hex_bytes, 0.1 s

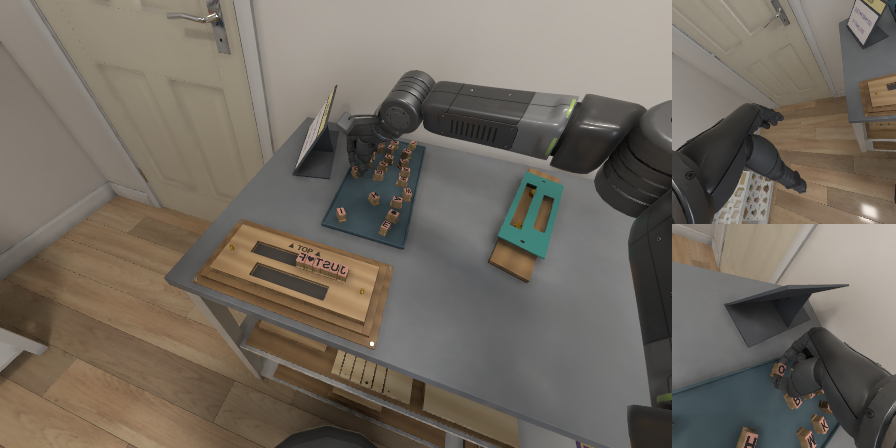R 68 376 508, 0 100 0, -42 0 91, 8, tips 15 30 125, 15 63 126, 6 43 74, -10 40 66, -21 39 60. L -380 128 113, 0 100 0, 20 0 -98, 96, tips 15 12 123, 21 -106 124, 4 -106 125, -13 -107 122, -28 -104 102. Base. Head -12 35. Camera 404, 4 75 66, 100 -5 0

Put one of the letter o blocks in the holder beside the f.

800800800800800800FFF8068417EE80C7B87E88007FC7E58018017E78068007F2800800800800800800000800800800800800800800800800800800800800800800800800800800800
